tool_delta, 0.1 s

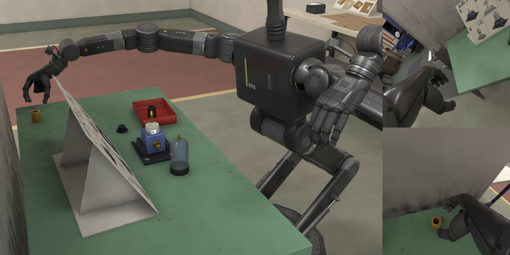R -576 574 1362, -10 88 -47, -97 1 22, 52, tips 15 13 124, 24 80 125, 7 80 125, -10 40 66, -21 39 60. L 296 410 768, 0 100 0, 82 0 57, 52, tips 15 -13 124, 21 -80 125, 4 -80 125, -12 -81 122, -28 -83 109. Base. Camera 652, 0 45 89, 100 0 0

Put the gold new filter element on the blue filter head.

R501504500498500501500t500500500i500500500r500500500l500500500 L500501500500500500501t501500500i500500500m500500500r500501500
